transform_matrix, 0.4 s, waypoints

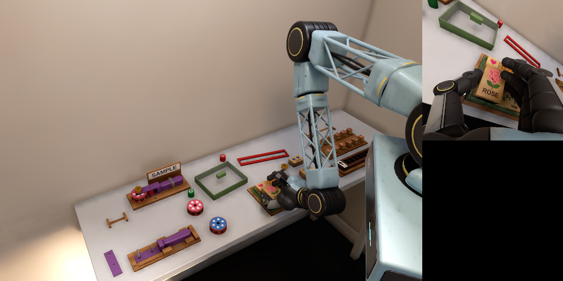R 403 -305 63, 63 -55 -55, -39 -84 39, 37, tips 0 -33 175, 30 27 177, 0 27 177, -30 35 178. Base. Camera 302 582 915, 29 -76 -59, -94 -35 0
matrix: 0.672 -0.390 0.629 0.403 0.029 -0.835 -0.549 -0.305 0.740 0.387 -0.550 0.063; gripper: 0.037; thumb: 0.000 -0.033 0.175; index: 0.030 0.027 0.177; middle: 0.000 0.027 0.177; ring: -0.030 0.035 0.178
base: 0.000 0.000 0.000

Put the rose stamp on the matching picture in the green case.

matrix: 0.672 -0.391 0.630 0.403 0.027 -0.836 -0.548 -0.305 0.740 0.385 -0.551 0.063; gripper: 0.041; thumb: 0.000 -0.035 0.176; index: 0.030 0.028 0.177; middle: 0.000 0.029 0.177; ring: -0.030 0.037 0.179
